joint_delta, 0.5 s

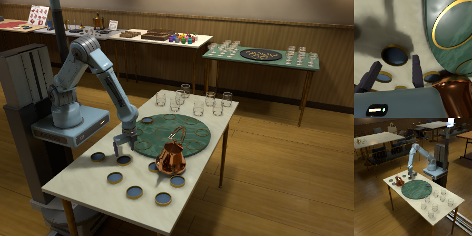R joints 21 41 18 120 -36 27 42, 494 -58 52, 0 1 -100, 50 86 1, 72. Torso joints 484. Base. Camera 1137 -1025 827, -34 81 -47, 92 39 0

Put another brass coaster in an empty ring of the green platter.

R520512500489480501496500 B500500500
